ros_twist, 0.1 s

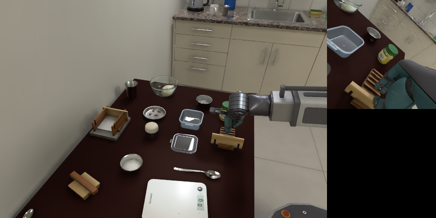R 586 -40 96, -1 4 -100, 12 -99 -4, 13, tips 15 34 122, 24 62 123, 6 62 123, -9 31 78, -18 32 70. Base. Camera 533 786 768, 32 -75 -58, -92 -40 0

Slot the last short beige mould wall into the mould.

twist: {linear: {x: -0.031, y: 0.003, z: -0.052}, angular: {x: 0.00, y: 0.00, z: 0.00}}
gripper: {position: 0.013}
thumb: {thumb_x: 0.000, thumb_y: 0.000, thumb_z: 0.000}
index: {index_x: 0.000, index_y: 0.000, index_z: 0.000}
middle: {middle_x: 0.000, middle_y: 0.000, middle_z: 0.000}
ring: {ring_x: 0.000, ring_y: 0.000, ring_z: 0.000}
little: {little_x: 0.000, little_y: 0.000, little_z: 0.000}
cmd_vel: {linear: {x: 0.000, y: 0.000}, angular: {z: 0.00}}
